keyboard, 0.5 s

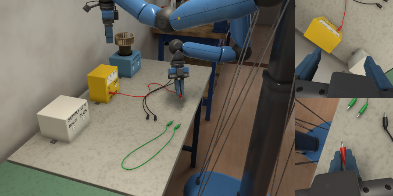R 151 648 1188, 7 86 -51, -99 0 -14, 11. L -177 379 1229, -2 100 1, 18 2 -98, 94. Base. Camera 733, -1 49 87, 100 1 0

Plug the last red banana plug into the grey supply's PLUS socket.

R> r1 x11 B 4 9 -0.6
